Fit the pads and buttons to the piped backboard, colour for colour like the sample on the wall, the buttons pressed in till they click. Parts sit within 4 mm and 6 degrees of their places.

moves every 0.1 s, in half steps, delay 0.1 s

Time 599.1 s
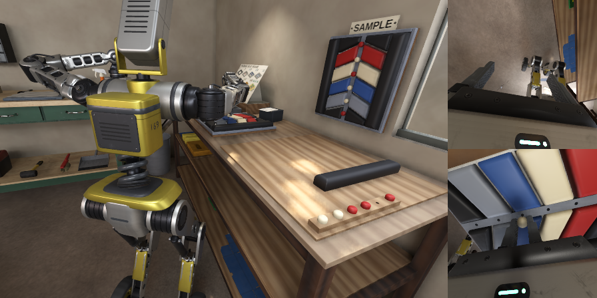C522 R509571560500600500592500538020e517526489 L376550508500600500598500479110e315509472

hold
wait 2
R500508502
R498518504
R500524502
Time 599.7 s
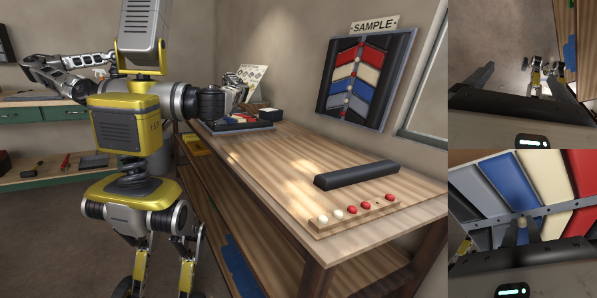C522 R508573560500600500592500539020e516527489 L376550508500600500598500479110e315509472

R500524502
R502524500
R500526500
R500518500
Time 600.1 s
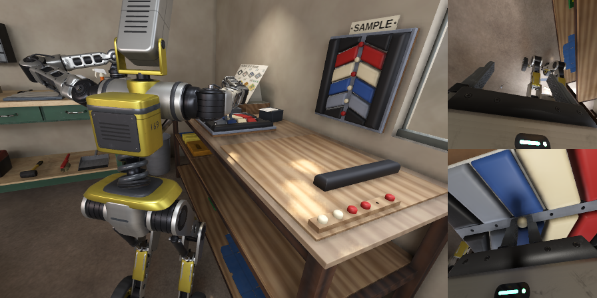C522 R509578560500600500592500538020e516529489 L376550508500600500598500479110e315509472

hold
R498506500
R498496500
R498494500
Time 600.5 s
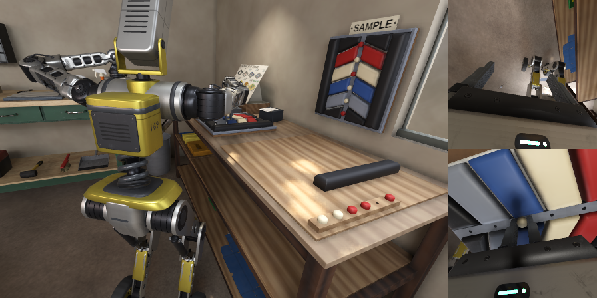C522 R509578560500600500592500538020e517529489 L376550508500600500598500479110e315509472

hold
hold
R498498502502500500516
R498500502
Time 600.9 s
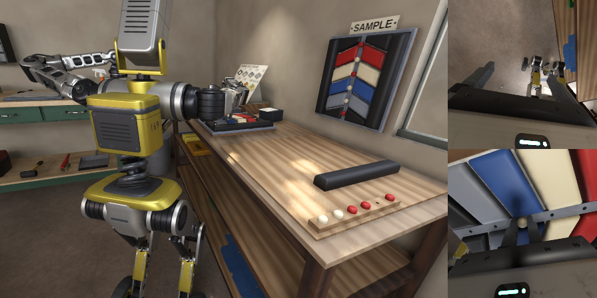C522 R509578560500600500592500538032e517529489 L376550508500600500598500479110e315509472

R500500500
R502496498
R504478494
R509460487
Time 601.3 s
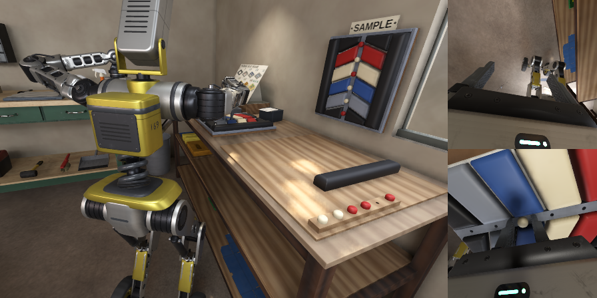C522 R509575560500600501592500539036e518528488 L376550508500600500598500479110e315509472

R524466461
R538482434
R551494415
R554498405498500502500
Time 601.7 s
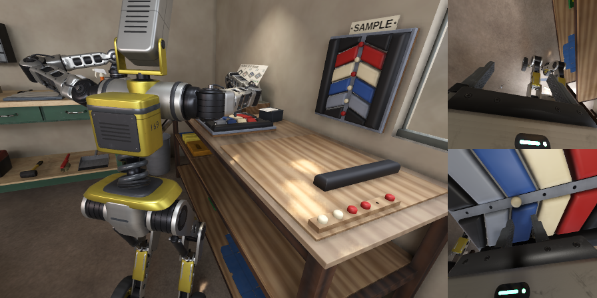C522 R518570545500600501592499538036e535529479 L376550508500600500598500479110e315509472

R556500401
R556502401
R558502401
R556502401
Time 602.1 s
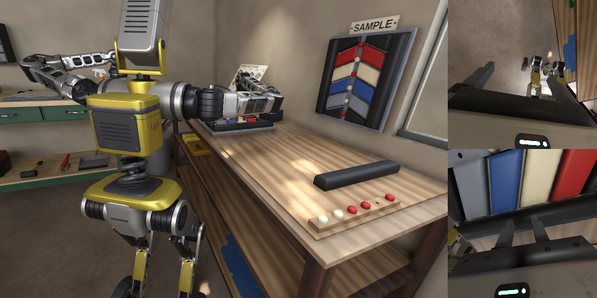C522 R530570524500600501592500539036e552532460 L376550508500600500598500479110e315509472

R556500403
R558500401
R558500401
R556502401
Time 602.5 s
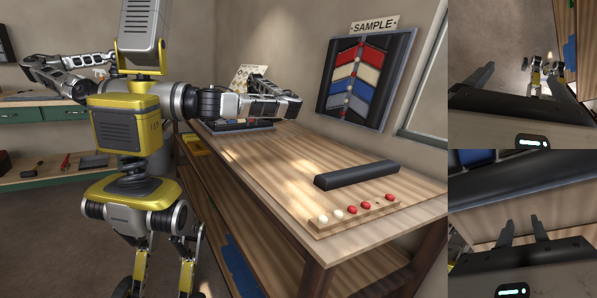C522 R542570503500600501592500538036e562531438 L376550508500600500598500479110e315509472

R556502403
R558500403
R558500403
R556500403
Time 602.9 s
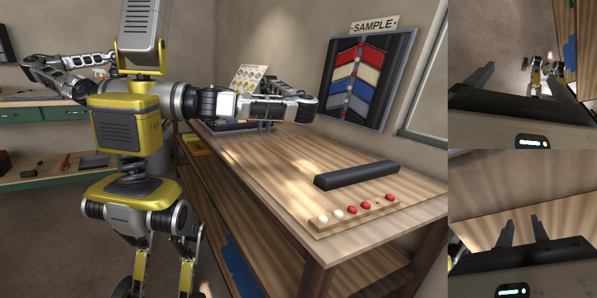C522 R553570484500600501592500538036e564528414 L376550508500600500598500479110e315509472

R556500403
R556500403
R556500403e468480404
R556500403e463484414
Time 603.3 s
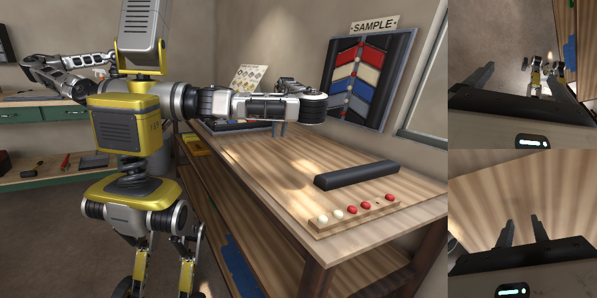C522 R565570463500600500592500539036e559522391 L376550508500600500598500479110e315509472

R558500403e461486423
R556500405e458486429
R556500405e458488437
R556498403e459492445
